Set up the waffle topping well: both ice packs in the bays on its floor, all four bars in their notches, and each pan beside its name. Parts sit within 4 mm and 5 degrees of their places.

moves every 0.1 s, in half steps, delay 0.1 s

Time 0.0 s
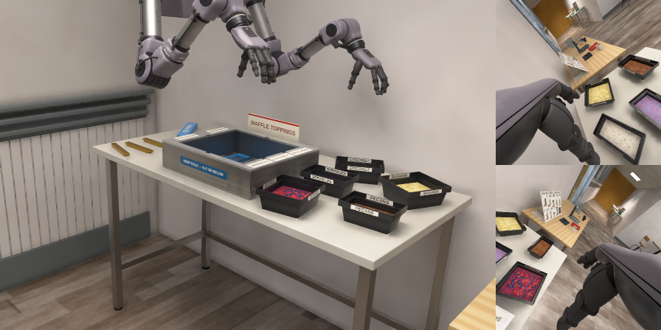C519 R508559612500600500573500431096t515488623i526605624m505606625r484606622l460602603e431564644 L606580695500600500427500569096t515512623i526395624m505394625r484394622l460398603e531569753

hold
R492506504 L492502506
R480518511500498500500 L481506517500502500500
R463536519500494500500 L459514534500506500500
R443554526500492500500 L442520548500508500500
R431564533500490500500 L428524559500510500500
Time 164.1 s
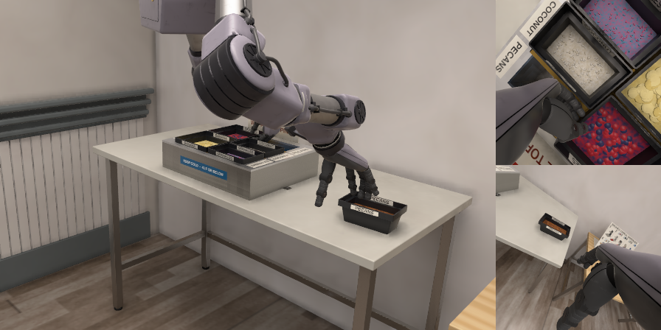C519 R554609511500600500582500558096t515488623i526605624m505606625r484606622l460602603e496534430 L512630715448560561462420546012t515468625i521441624m505441625r489446621l470444609e473565647

L500488500t500500499r499494500l499495500
L500476500t500501500i500498501m500498501r499492500l499493500
L500460500i500497501m500497501r499493500l499494500
L498450501m500497500
L498456501i500498500
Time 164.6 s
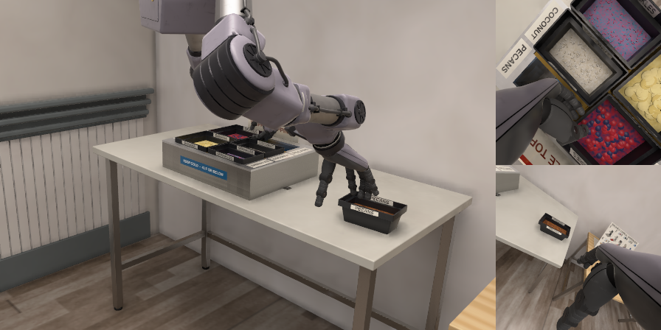C519 R554609511500600500582500558096t515488623i526605624m505606625r484606622l460602603e496534430 L512626715448560561462420546019t515471625i522437625m505437626r488437621l468436609e472565647

L500470500
L500484500
hold
hold
hold
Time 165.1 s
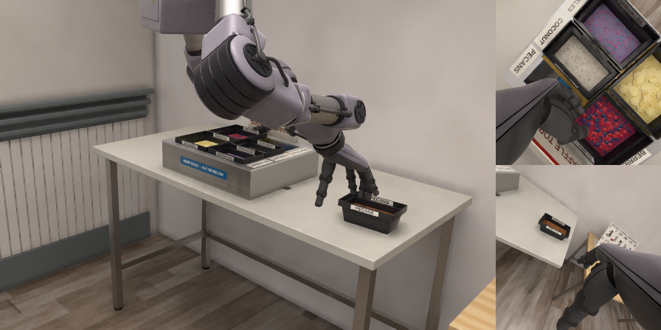C519 R554609511500600500582500558096t515488623i526605624m505606625r484606622l460602603e496534430 L512618715448560561462420546021t515472625i522435625m505435625r488435621l468434609e469564649

B500499499
B503492491
B507480477
B512465462
B515453450
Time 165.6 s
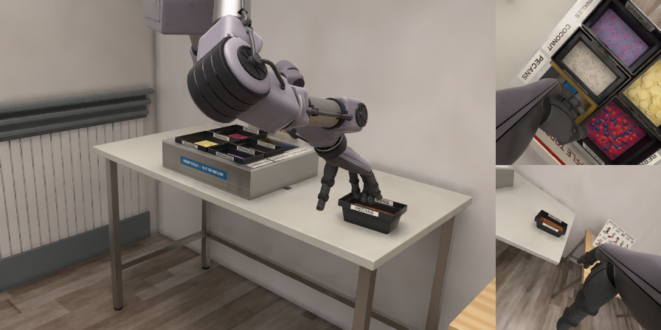C519 R556609503500600500584500554096t515488623i526605624m505606625r484606622l460602603e495534426 L522618709451560563464420547021t515472625i522435625m505435625r488435621l468434609e475564646

B517445442
B517443439
B516447443
L497500500 B513456453
B510467465
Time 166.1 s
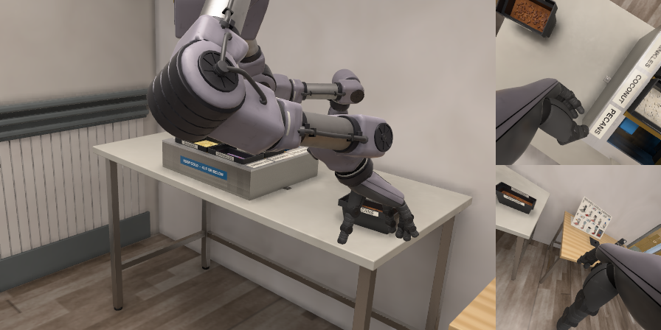C519 R561608461500600500593500536096t515488623i526605624m505606625r484606622l460602603e486534400 L570619670464560572474420554021t515472625i522435625m505435625r488435621l468434609e510564619

B506482480
hold
hold
hold
hold
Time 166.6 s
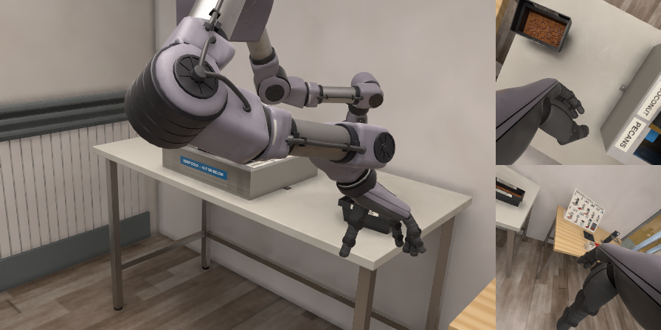C519 R560609452500600500595500531096t515488623i526605624m505606625r484606622l460602603e481534391 L579618660468560574477420555021t515472625i522435625m505435625r488435621l468434609e520564608

hold
hold
L507502484499498499500
L517504463494494497500
L527508436490490496500
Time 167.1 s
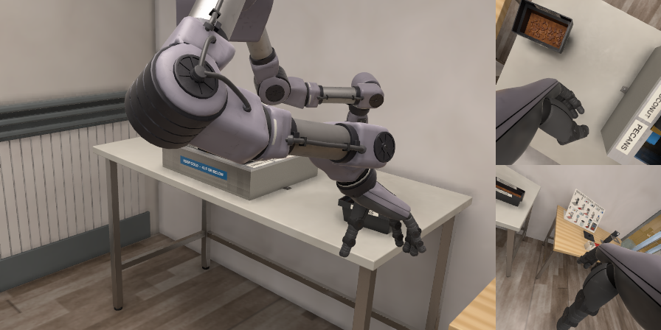C519 R560609452500600500595500531096t515488623i526605624m505606625r484606622l460602603e481534391 L581619657468561573476420555021t515472625i522435625m505435625r488435621l468434609e520564608

L535510419489486494500
L541512405487484493500
L544512400487482493500
L542514398486482492500
L543514398486482492500
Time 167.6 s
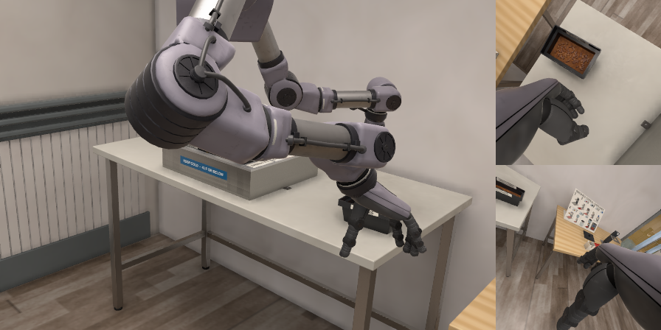C519 R560609452500600500595500531096t515488623i526605624m505606625r484606622l460602603e481534391 L590622634462570561464428559021t515472625i522435625m505435625r488435621l468434609e527566596

L542514401486484492500
L543512401487484490500
L542514401487484490500
L543516401487482490500
L541518402489482489500
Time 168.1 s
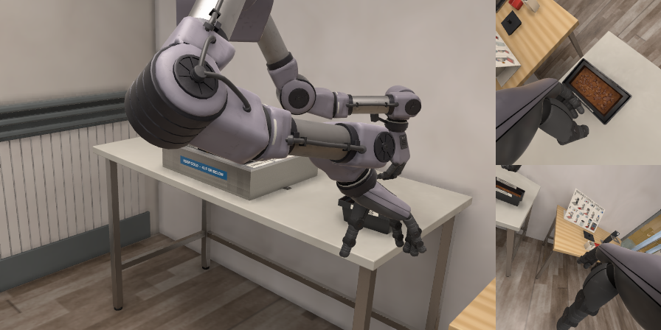C519 R560609452500600500595500531096t515488623i526605624m505606625r484606622l460602603e481534391 L602626607460579546449439561021t515472625i522435625m505435625r488435621l468434609e534566582

L540520404489484489500
L535526408489486489500
L534530418492486489500
L525530441494490492500
L513528465496494496500
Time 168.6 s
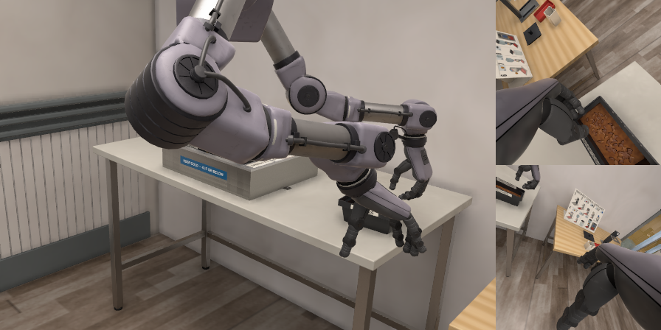C519 R560609452500600500595500531096t515488623i526605624m505606625r484606622l460602603e481534391 L612633583462587533435450557021t515472625i522435625m505435625r488435621l468434609e539563569

L504516487497498497500
L501506499
hold
L500500500
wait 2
L500510500
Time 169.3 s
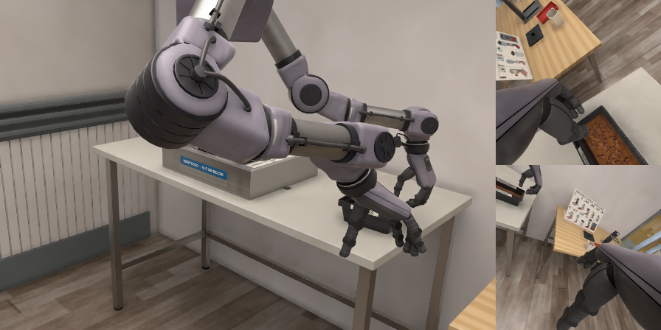C519 R560609452500600500595500531096t515488623i526605624m505606625r484606622l460602603e481534391 L613636580463588531433452557021t515472625i522435625m505435625r488435621l468434609e540562567

L500524500t500497500i500502500m500501500l500501500
L501534499t500493500i500505500m500505500r500504500l501504500
L501538499
L500534500t500494500i499505500m500505500r500504500l501504500
L500526500t500494500i499505500m500505500r500504500l501504500
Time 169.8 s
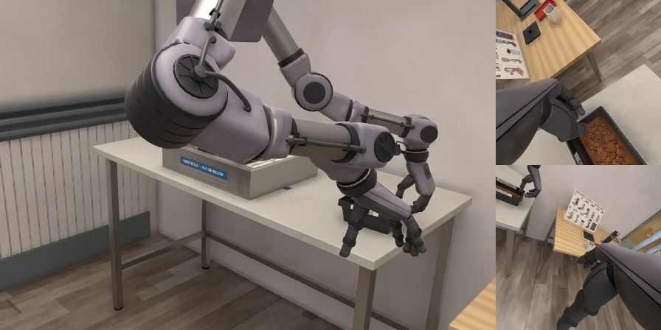C519 R560609452500600500595500531096t515488623i526605624m505606625r484606622l460602603e481534391 L613642579463588531433452557012t515466625i522439625m505439625r488438621l469437609e543561568

L500514500t500494500i499505500m500505500r500504500
Lt500498500i499506500m500505500r500504500l501504500
Lt500499499i500501500m500505500r500504500l501504500
Lt501490497i500504498m500501499r500505500l501505500
Lt502477492i499510496m500503498r501507500l501506500
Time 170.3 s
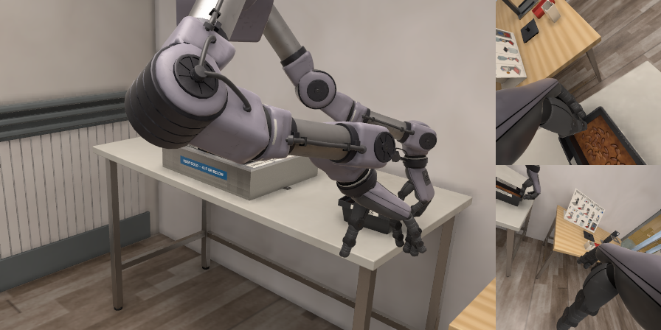C519 R560609452500600500595500531096t515488623i526605624m505606625r484606622l460602603e481534391 L613646579463588531433452557003t515464625i521445626m505446626r488444621l470443609e545560568

Lt504466485i499516493m500507496
Lt505464482i499518492m500510495r500504498
Lr500505497
hold
L499500501i498519491r500504498
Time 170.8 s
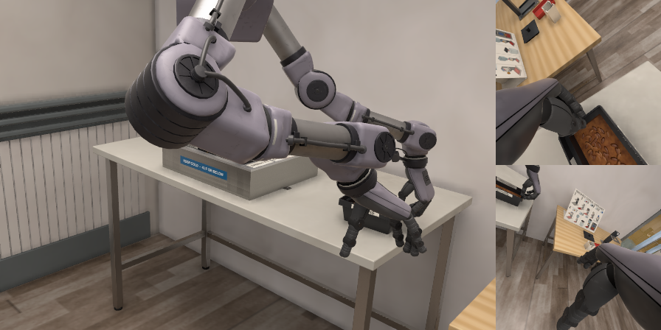C519 R560609452500600500595500531096t515488623i526605624m505606625r484606622l460602603e481534391 L613646579464588531433452557000t515460625i521445626m505444626r489448621l471449609e544560568

hold
L499500504
hold
hold
hold
L499482501
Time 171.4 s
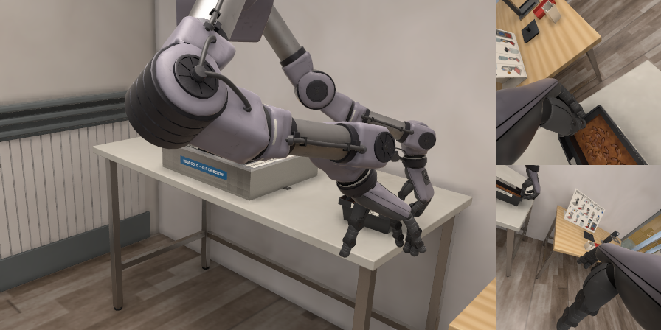C519 R560609452500600500595500531096t515488623i526605624m505606625r484606622l460602603e481534391 L613646580464588531433453557000t515460625i521445625m505445626r489448621l471449609e544560568

L494466506
L483454528
L470448555500502500500
L456450578
L450454586500504503500
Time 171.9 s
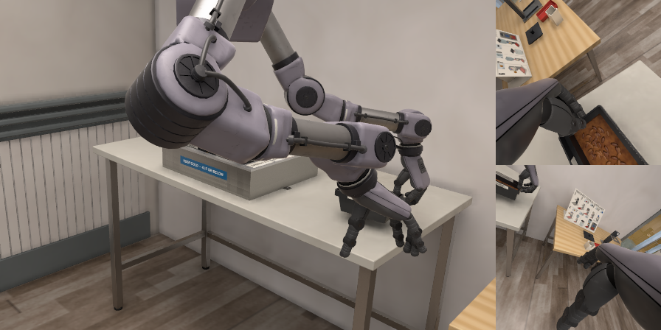C519 R560608452500600500595500531096t515488623i526605624m505606625r484606622l460602603e481534391 L610637585465588531433453558000t515460625i521445625m505444626r489448621l471449609e537565571

L449460588t505467483m500511494
L449462590500504503500
L448466592500504503500
L448468592500504503500
L448468592500504503500
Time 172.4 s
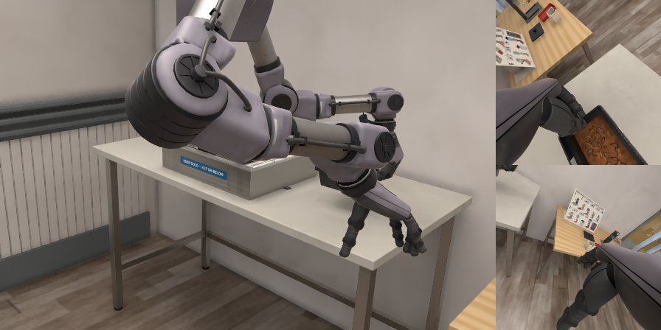C519 R560609452500600500595500531096t515488623i526605624m505606625r484606622l460602603e481534391 L596627608466589531435454560000t515460625i521445625m505445625r489448621l471449609e522570588

L448468592
L448470589500502503500
L448470589500504503500
L449470590500504500500
L449472590500504500500
